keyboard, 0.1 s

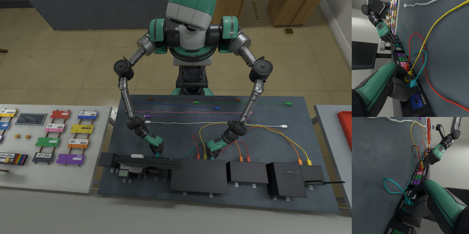R -181 889 185, -3 74 -67, 100 1 -3, 4, tips 17 33 124, 17 60 125, 7 45 63, -10 43 56, -22 41 51. L 128 890 160, -4 79 -62, 100 -2 -8, 4, tips 16 -34 124, 17 -61 126, 7 -45 63, -10 -43 56, -22 -42 51. Base. Camera 939, -8 91 41, 100 8 0

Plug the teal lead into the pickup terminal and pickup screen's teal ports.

R> d1 f1 s1 k3 x4 L> a1 f1 s1 k3 x4
